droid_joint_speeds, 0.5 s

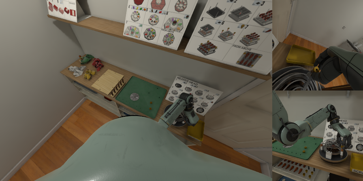R joints 52 17 90 -39 -108 85, 286 -470 1012, 0 0 -100, -86 -50 0, 20, tips 19 35 149, 31 75 150, 8 74 150, -13 48 79. Torso joints 839. Base. Camera 101 -7 1807, 56 -5 -83, -10 -100 0

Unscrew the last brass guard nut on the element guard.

[0.05, -0.23, 0.32, 0.11, 0.42, -0.71, 0.99, 0.003, 0.031, -0.009, -0.001, -0.010, -0.004, 0.000, -0.007, -0.005, 0.000, -0.001, -0.008, 0.000, 0.000, 0.000, 0.000]
